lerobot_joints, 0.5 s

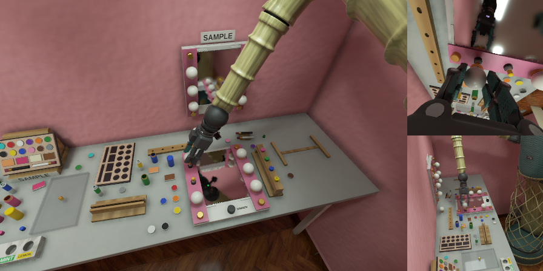R joints 119 45 8 115 24 5 -108, 635 -350 910, 31 31 -90, -70 71 1, 44. Torso joints 845. Camera 284 7 1541, 43 -55 -72, -79 -61 0
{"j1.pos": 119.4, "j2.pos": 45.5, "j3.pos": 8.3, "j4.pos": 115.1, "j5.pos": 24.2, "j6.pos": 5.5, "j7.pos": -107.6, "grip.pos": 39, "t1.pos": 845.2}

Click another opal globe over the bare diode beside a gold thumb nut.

{"j1.pos": 115.5, "j2.pos": 46.9, "j3.pos": 11.1, "j4.pos": 113.8, "j5.pos": 23.2, "j6.pos": 7.5, "j7.pos": -107.0, "grip.pos": 31, "t1.pos": 845.2}
